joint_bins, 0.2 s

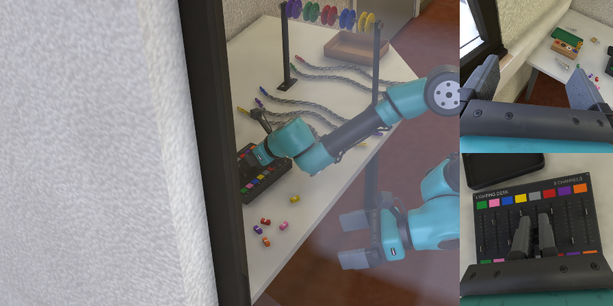R joints -10 83 46 -88 35 -89, 966 -76 64, 71 -24 -66, -33 -95 0, 11. L joints 8 20 130 12 -52 154, 589 407 286, 94 22 -26, 23 -97 0, 94. Camera 343 1429 1261, 34 -74 -58, -93 -36 -8

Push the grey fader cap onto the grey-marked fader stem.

129 131 125 128 127 128 0 128 128 128 128 128 128 255
